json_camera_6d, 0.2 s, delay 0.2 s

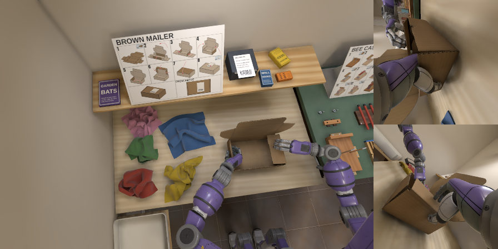R 474 114 1142, -58 -7 81, -80 -16 -58, 47, tips 15 17 125, 21 78 126, 4 79 125, -13 78 122. L 232 146 1201, -15 -49 86, -99 14 -10, 5, tips 17 -38 123, 21 -58 125, 4 -58 125, -13 -58 121. Base. Camera 1216, -1 -32 -95
{"right": {"position": [0.474, 0.114, 1.142], "rotation": [-0.172, 0.984, -0.042, -0.796, -0.164, -0.582], "gripper": 0.047, "thumb": [0.015, 0.017, 0.125], "index": [0.021, 0.078, 0.126], "middle": [0.004, 0.079, 0.125], "ring": [-0.013, 0.078, 0.122]}, "left": {"position": [0.232, 0.146, 1.201], "rotation": [0.071, 0.860, 0.505, -0.985, 0.139, -0.098], "gripper": 0.005, "thumb": [0.017, -0.038, 0.123], "index": [0.021, -0.058, 0.125], "middle": [0.004, -0.058, 0.125], "ring": [-0.013, -0.058, 0.121]}, "base": [0.000, 0.000, 0.000]}

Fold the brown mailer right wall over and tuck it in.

{"right": {"position": [0.475, 0.119, 1.154], "rotation": [-0.108, 0.994, -0.004, -0.908, -0.100, -0.406], "gripper": 0.023, "thumb": [0.015, 0.025, 0.124], "index": [0.021, 0.072, 0.125], "middle": [0.004, 0.075, 0.125], "ring": [-0.013, 0.071, 0.122]}, "left": {"position": [0.234, 0.147, 1.203], "rotation": [0.048, 0.856, 0.514, -0.988, 0.117, -0.103], "gripper": 0.000, "thumb": [0.017, -0.052, 0.118], "index": [0.020, -0.050, 0.122], "middle": [0.004, -0.056, 0.124], "ring": [-0.012, -0.057, 0.120]}, "base": [0.000, 0.000, 0.000]}
